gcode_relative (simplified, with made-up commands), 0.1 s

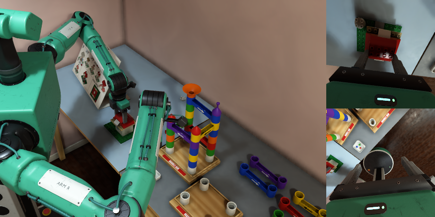R 483 -131 368, 0 0 -100, 0 -100 0, 110. L 353 334 108, 1 1 -100, 55 -83 0, 62. Base. Camera 436 -921 1234, 7 75 -65, 100 -8 2

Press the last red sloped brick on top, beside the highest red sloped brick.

T1 G91 G1 X0.5 Y0.3 Z-0.2
T2 G91 G1 X0.4 Y0.3 Z7.7 A0.0 B0.0 C0.0 S51.5
